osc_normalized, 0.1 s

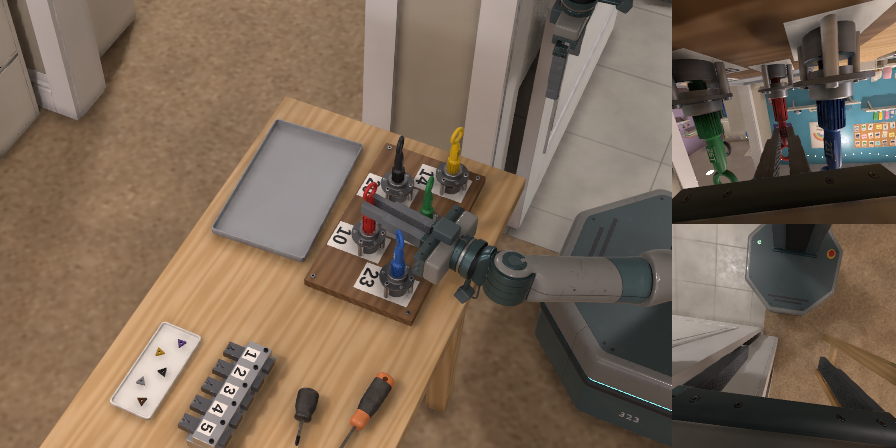R 362 1 782, 0 0 -100, 0 100 0, 128. L 525 584 912, 99 -15 2, 15 99 -1, 12. Camera 78 1678 2353, 26 -56 -78, -90 -43 0

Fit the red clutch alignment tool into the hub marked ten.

[0.000, 0.000, 0.000, 0.000, 0.000, 0.000, -1.00, -0.001, -0.008, -0.009, 0.008, 0.007, -0.019, 0.99]
